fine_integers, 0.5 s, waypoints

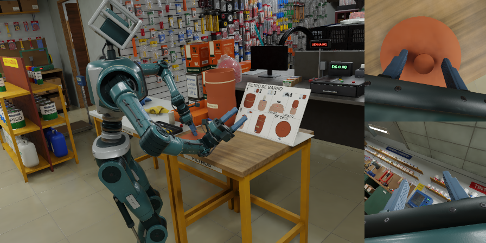R 500 -340 280, 76 -18 62, -64 -38 67, 66. L 408 153 56, 36 -7 -93, -18 -98 1, 66. Base. Camera 112 -1410 643, 14 94 -31, 98 -18 -11
50050,-33964,28046,9553,3983,17347,6582,40807,15333,5558,30348,-2742,5726,6601,0,0,0

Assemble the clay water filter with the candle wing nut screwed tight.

50029,-33934,28052,9557,3982,17348,6582,40812,15362,5539,30343,-2744,5733,31,3,-2,0
